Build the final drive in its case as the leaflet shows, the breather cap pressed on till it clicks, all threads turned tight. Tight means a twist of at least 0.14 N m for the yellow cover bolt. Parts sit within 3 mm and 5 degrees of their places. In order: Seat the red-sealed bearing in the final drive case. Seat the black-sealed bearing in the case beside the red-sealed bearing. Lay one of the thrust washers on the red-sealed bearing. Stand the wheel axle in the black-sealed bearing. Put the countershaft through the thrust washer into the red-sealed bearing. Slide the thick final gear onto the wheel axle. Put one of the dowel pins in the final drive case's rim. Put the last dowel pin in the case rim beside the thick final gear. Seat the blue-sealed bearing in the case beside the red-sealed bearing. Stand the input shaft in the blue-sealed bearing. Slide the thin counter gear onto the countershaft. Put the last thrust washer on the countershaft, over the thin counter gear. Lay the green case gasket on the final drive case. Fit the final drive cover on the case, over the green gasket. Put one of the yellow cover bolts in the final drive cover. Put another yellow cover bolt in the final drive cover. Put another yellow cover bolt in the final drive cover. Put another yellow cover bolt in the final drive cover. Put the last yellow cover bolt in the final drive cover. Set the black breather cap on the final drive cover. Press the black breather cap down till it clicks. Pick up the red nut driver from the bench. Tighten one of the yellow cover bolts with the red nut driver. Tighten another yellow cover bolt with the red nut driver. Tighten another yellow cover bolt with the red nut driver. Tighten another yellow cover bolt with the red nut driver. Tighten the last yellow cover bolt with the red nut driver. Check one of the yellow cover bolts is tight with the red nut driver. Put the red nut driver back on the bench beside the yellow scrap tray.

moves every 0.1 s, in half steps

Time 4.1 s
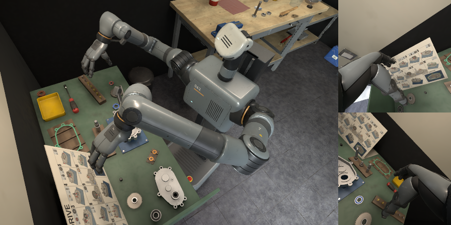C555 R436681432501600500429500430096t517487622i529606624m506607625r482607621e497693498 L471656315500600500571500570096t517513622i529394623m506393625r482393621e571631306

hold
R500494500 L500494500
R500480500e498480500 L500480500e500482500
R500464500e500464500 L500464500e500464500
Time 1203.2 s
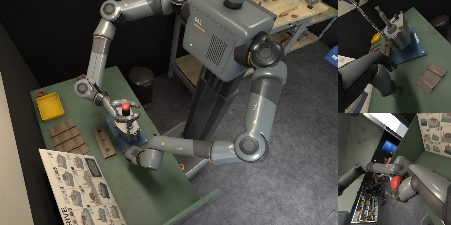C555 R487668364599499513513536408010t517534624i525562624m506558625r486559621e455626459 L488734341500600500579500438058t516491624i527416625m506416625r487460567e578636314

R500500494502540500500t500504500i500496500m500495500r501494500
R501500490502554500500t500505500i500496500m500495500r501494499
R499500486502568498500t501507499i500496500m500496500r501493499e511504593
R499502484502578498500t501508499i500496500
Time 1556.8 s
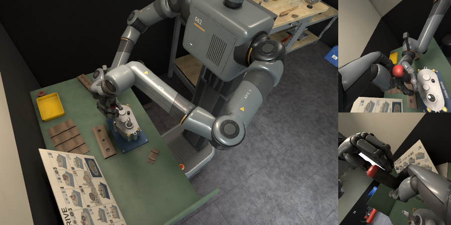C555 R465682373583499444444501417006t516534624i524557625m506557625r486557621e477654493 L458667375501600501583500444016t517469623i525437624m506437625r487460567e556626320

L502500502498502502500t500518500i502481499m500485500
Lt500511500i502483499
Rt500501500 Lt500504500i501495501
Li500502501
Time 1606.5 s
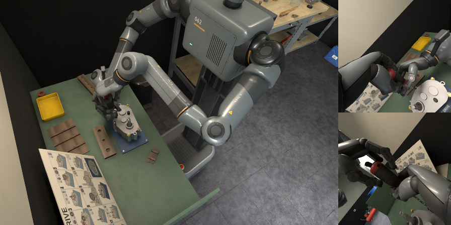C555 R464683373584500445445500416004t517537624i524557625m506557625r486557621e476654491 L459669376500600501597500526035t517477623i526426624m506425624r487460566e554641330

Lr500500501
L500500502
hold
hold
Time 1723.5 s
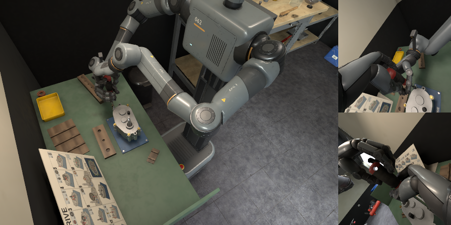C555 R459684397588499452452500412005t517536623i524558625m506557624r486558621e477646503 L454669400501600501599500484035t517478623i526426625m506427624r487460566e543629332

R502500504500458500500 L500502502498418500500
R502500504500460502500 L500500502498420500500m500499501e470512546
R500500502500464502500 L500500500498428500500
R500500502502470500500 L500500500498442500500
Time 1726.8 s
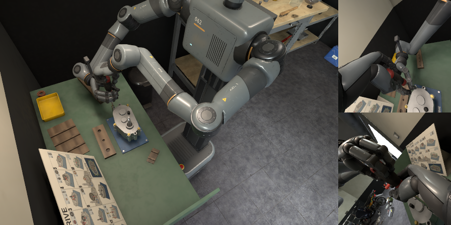C555 R459684399599500487487501401005t517536623i524558625m506557624r486558621e467646485 L454669400500600500596500471028t518474623i526431624m506428624r487459558e543628331

Lt499511501i501491501m500494500r500501506
Lt499506500i500496500m500498500r500500506
Lt500502500r500500504
Li500501500
hold
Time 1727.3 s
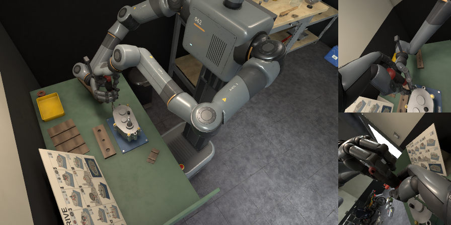C555 R459684399599500487487501401005t517536623i524558625m506557624r486558621e467646485 L454669400500600501596500471043t517482623i526424624m506423624r487460566e543628331

Lr500500501
hold
hold
hold
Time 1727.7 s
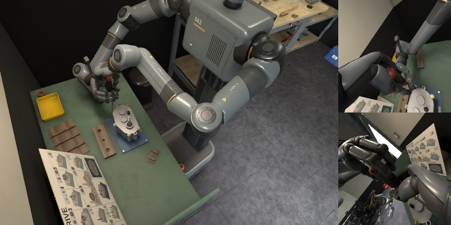C555 R459684399599500487487501401005t517536623i524558625m506557624r486558621e467646485 L454669400500600501596500471042t517482623i526424625m506423624r487460567e543628331

L500500500500460500500t500498500i500502500m500502500
L500500500500420498500i500501500m500501500
L500500504500404500500t500491499i500505499m500504499r500500498
L498500504498410500500t500496500i500504500m500504500r500500501
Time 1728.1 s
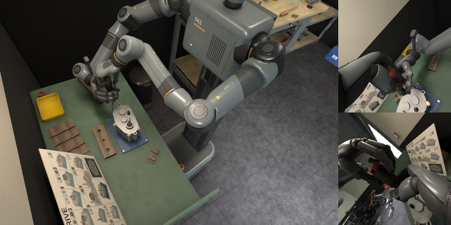C555 R459684399599500488488501401005t517536623i524558625m506557624r486558621e467646485 L453669400500600501597499526035t517478623i526427624m506426624r487460566e540632337

L500500502498446500500t500492500i499509500m500509500r500500501
Lt500493501i499509501m500510501r500500501
Lt500498500i500501500m500499500
L502500496500508500500t501490498i500501499m500500499r500500497e501492492
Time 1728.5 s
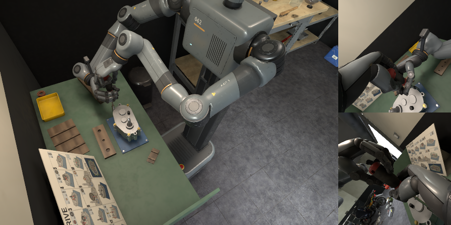C555 R459684399599500487487501401005t517536623i524558625m506557624r486558621e467646485 L453669400500600501591499540028t517476624i525432625m506432625r487460567e537634343

L500502500500530500500t502482494i500505497m500503497e510486475
L500500502500552500500t502482494i499508497m500507497r500500497
L500500500500566500500t501482495i499512497m500510497r500500497
L500500498500570500500i499510498r500500497
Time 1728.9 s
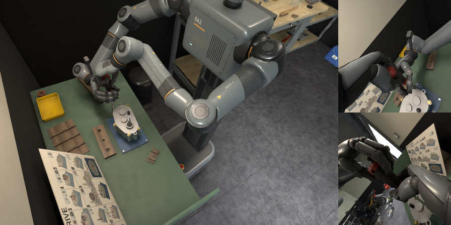C555 R459684399599500487487501401005t517536624i524558625m506557624r486558621e467645485 L453669400501600500600499501020t519468622i526431624m506433623r487460563e540631336

L502502498502566500500r500500497
L502502500502558500500t500486496m500506498r500500497
L500500502502534500500
L498502502500512500500r500499497
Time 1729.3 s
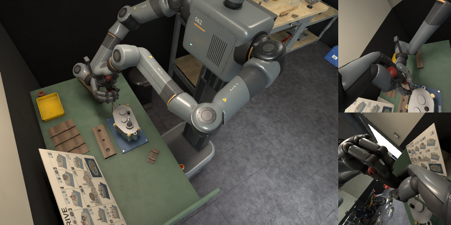C555 R460684399599500487487501401005t517536624i524558625m506557624r486558621e467645485 L453669400500600500595500468021t520469622i526430625m506433623r487460560e543628331

L500502502
hold
Lt498488496i499509498m500504499
Lt499495499i500503500m500501500
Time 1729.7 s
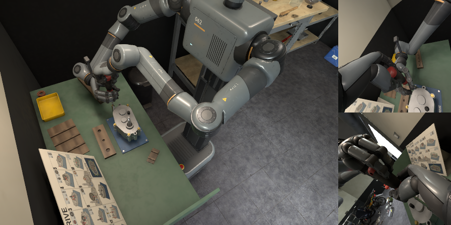C555 R459684399599500487487501401005t517536624i524558625m506557624r486558621e467645485 L454669400500600500595500468024t520471623i526429625m506433624r487459558e543628331

Lt500499500i500501500m500499500r500500501
Rt500501500 Lt501500500i500499500m500499500
Lt500501500m500498500
Li500499500m500498500
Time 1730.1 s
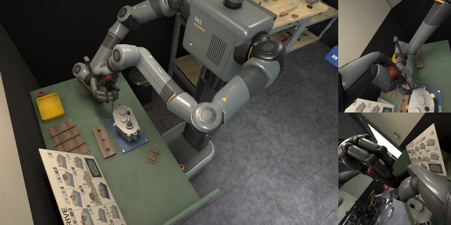C555 R459684399599500487487501401006t517535624i524558625m506557624r486558621e467645485 L453669400500600500595500468028t521473623i526426625m506431624r487459559e543628331

Lt499506500i500496500m500494500r500501501
Lt497509500i501494499m500492500r500501504
Lt497509500i500496499m500492500r500501506
Li500501500m500497501r500500506
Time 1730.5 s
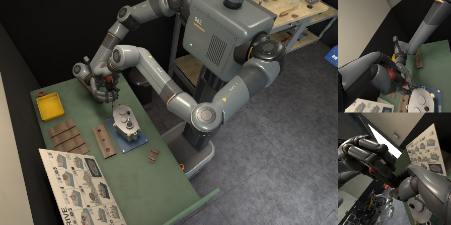C555 R459684399599500487487501401005t517536624i524558625m506557624r486558621e467645485 L453669400500600500595500467043t518482623i526422624m506422624r487460563e543628331

Lt499502500r500500504
Lm500502500
Lr500500501
Lm500501500r500500501
hold
R500500500500502500500
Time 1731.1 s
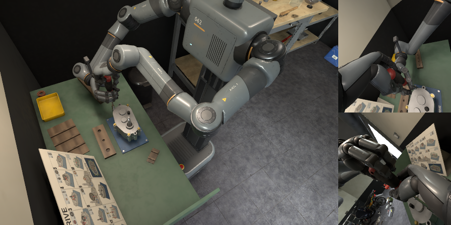C555 R459684399599500487487501401005t517536624i524558625m506557624r486558621e467645485 L453669400500600500595500468042t517483623i526424625m506424625r487460567e543628331

R500500500500510500500
R500500500500518500500
R500500500500522500500
R500498498498522500500
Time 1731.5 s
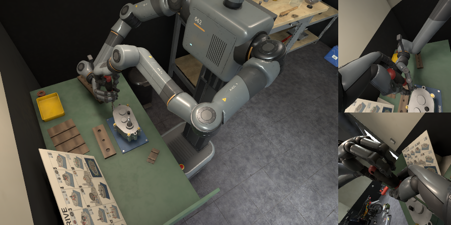C555 R459684398597500474474501403005t517536624i524558625m506557624r486558621e469645491 L453669400500600500595500468042t517483623i526424625m506424625r487460567e543628331

R500498498500514500500
R500500498500506500500
hold
R500500500
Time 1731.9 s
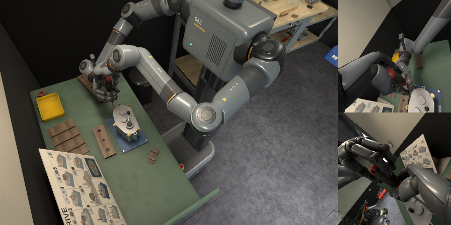C555 R459684398595500470470500405005t517536624i524558625m506557624r486558621e471645494 L453669400500600500595500468042t517483623i526424625m506424625r487460567e543628331

hold
L500500500500494500500t499498500i500502500m500502500
L500500500500458500500t500497500
L500500500500428500500t500492499i500505499m500504499r500500498e484516527
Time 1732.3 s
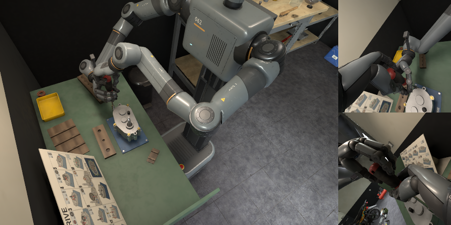C555 R459684398595500470470500405005t517536624i524558625m506557624r486558621e471645494 L453670400501600500599499488038t517481623i526426625m506426625r487460567e543629332

L500500502500448500500t500497500i500505500m500504500r500499500
Lt500493500i499509500m500509500r500500501
Lt500499500i500502500m500502500r500500501
L502500498500508500500t500492499i500503499m500503499r500500499
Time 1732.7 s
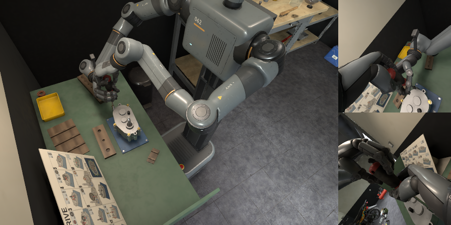C555 R459684398595500470470500405005t517536624i524558625m506557624r486558621e471645494 L453669400501600500600499502028t517476623i525432625m506431624r487460567e541631335

L502500498500532500500t501483497i499507498m500507498r500500497
L500500498500554500500t502479495i499510498m500510497
L500500500500568500500i499510498r500500497
L500504500500572500500t501483495i499511497m500508497r500500497
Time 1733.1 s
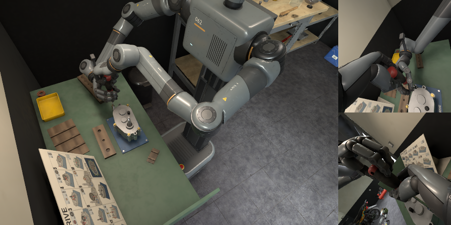C555 R459684398595500470470500405006t517535624i524558625m506557624r486558621e471645494 L453669400500600500592500462020t519470623i526431625m506436623r487460563e543628331

L500504500502570500500i499512497r500500497
Rt500501500 L502504502502560500500r500500497
L500502502502536500500i499515497m500504499r500500497
Lt502490497i499513497
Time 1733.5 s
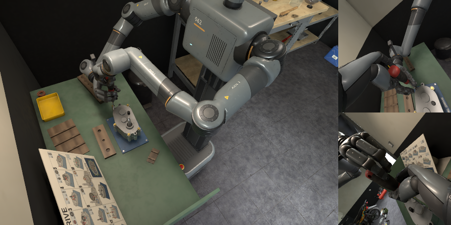C555 R459684398595500470470500405009t517532625i524558625m506557624r486558621e471645494 L453669400500600501573501432009t515463621i525433625m506442621r487459560e543624329

Rt500504499 Lt503489496i499512497m500502500r500499497e498492500
Lt504488496i499512497m500502500
Rt500507498 Li499509498m500503500
Rt501508498 Lt503495499r500499499
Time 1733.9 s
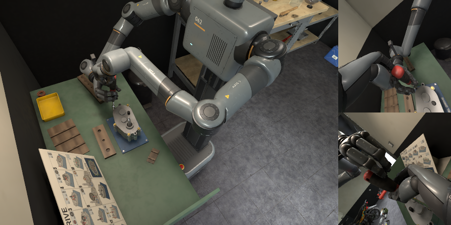C555 R459684398595500470470500405011t516530625i524558625m506557624r486558621e471645494 L453669400499600501573501432000t516456619i525442623m506444621r487459557e543623329

Lt502499501i500503500m500500501
Rt501508498 Lt502501501i500501500m500498501r500499499
Rt501509498 L502504502t502506502i500496501m500494502r500500502
Rt501510498 Lt501517503i501488501m500486502r500502506
Rt501511498 Lt501523503i502483501m500482502r500503507
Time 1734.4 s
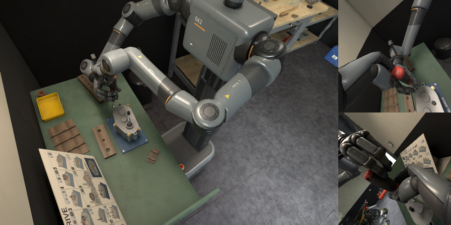C555 R460684398595500470470500405010t517531624i524558625m506557624r486558621e471645494 L453669400500600501573501432007t515462621i525439624m506438623r487458559e542623329

Rt501512497 Lt502522503i501485501r500502507
Rt501511497 Lt504517502m500492501r500500505
Rt500509497 Lt505511500
Lm500499500
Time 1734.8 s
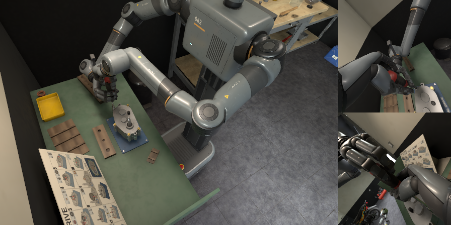C555 R459684398595500470470500405000t518541622i524558625m506557624r486558621e471645494 L453669400500600501573501432045t517486624i526424625m506424625r487460566e542623329

Rt500502500 Lt501499500
Rt500501501i500499500 Lt499495500
Rt500499501
Rt500499501
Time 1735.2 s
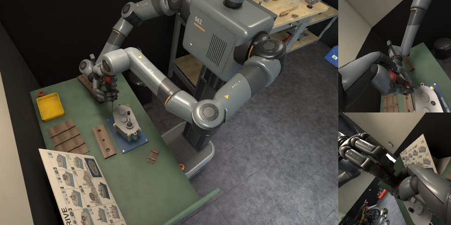C555 R459684398595500470470500405001t517541623i525559625m506557624r486558621e471645494 L453669400500600501573500432044t517485624i526424625m506424625r487460566e543623329

Rt499498500i500498499 Lt499497500
Lt499497500
Rt499498500 L500500500
Rt500498500
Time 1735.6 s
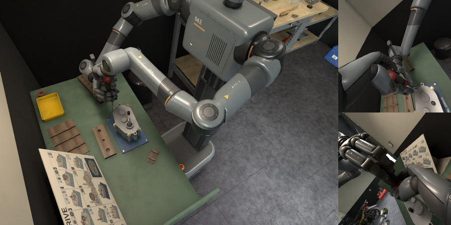C555 R459684398595500470470500405002t516539623i524557624m506557624r486558621e471645494 L453669400500600501573501432042t516482624i526424625m506424625r487460566e542623329

Rt500498500 Lt501500500
Lt500501500
hold
hold
